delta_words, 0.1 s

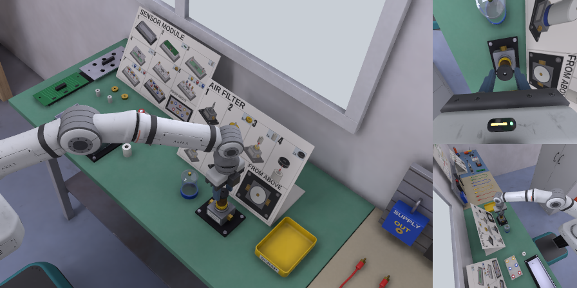R 80 1135 818, -1 100 0, 73 0 69, 42. Camera 1266, 4 75 66, 100 -5 0

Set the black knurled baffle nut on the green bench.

R right 0 cw 29
